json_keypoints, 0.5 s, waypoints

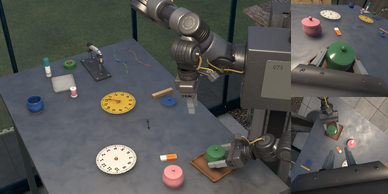R 376 -344 298, 1 14 -99, 100 -9 0, 32. L 343 -259 43, -15 -85 -50, -98 17 0, 73. Camera 1547 -267 1244, -78 -16 -61, -18 98 -3
{"right": {"points": [374.6, -360.9, 416.5, 350.2, -342.0, 297.7, 402.1, -346.6, 297.7]}, "left": {"points": [360.9, -156.5, 103.3, 297.0, -250.6, 43.2, 388.3, -266.8, 43.0]}}

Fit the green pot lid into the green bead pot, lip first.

{"right": {"points": [374.6, -360.6, 416.6, 350.2, -341.9, 297.8, 402.1, -346.5, 297.8]}, "left": {"points": [361.5, -155.9, 93.6, 302.4, -251.0, 33.7, 384.2, -265.4, 33.5]}}
